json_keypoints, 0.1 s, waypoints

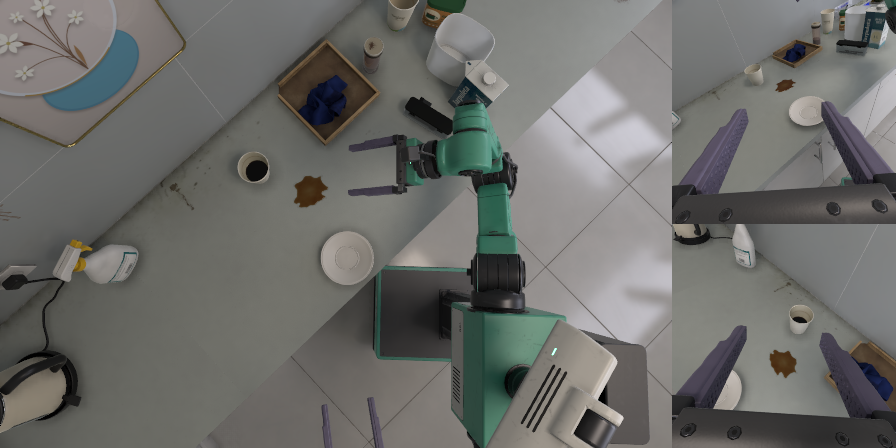R 368 -398 347, 84 2 -55, 1 -100 -1, 80. L 369 70 332, 17 -91 -37, -98 -14 -12, 80. Camera 401 -214 1148, 0 -9 -100, -100 -3 0
{"right": {"points": [267.4, -400.2, 412.5, 367.1, -348.2, 347.3, 368.6, -448.1, 346.6]}, "left": {"points": [348.2, 180.0, 376.0, 319.6, 63.6, 325.7, 418.0, 77.2, 337.7]}}

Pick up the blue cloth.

{"right": {"points": [274.3, -443.7, 357.9, 379.0, -405.3, 291.0, 367.1, -504.6, 290.1]}, "left": {"points": [348.1, 180.1, 375.4, 319.5, 63.6, 325.2, 417.9, 77.2, 337.2]}}
